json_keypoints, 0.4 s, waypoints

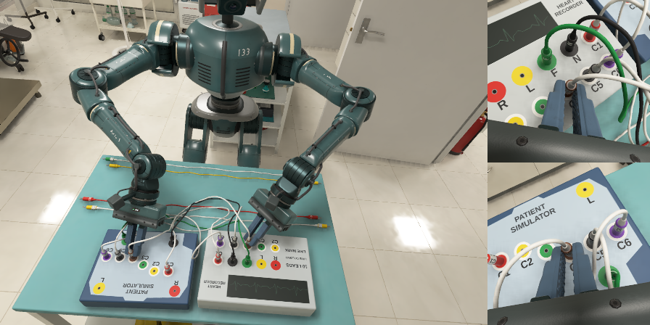R 675 -170 71, 64 -13 -76, -21 -98 0, 11. L 632 118 85, 45 -46 -76, -72 -69 -1, 11. Base. Camera 981 55 708, -71 4 -71, -3 100 9
{"right": {"points": [598.3, -153.6, 162.2, 678.1, -154.7, 71.3, 671.7, -184.5, 71.2]}, "left": {"points": [577.9, 173.1, 177.1, 620.7, 107.0, 85.2, 642.8, 128.1, 85.4]}, "base": [0.0, 0.0, 0.000]}

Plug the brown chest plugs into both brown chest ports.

{"right": {"points": [602.3, -153.9, 139.1, 676.9, -159.5, 44.7, 672.6, -179.4, 44.7]}, "left": {"points": [580.6, 172.6, 154.3, 624.3, 111.8, 60.0, 638.8, 125.6, 59.9]}, "base": [0.2, 0.0, 0.000]}
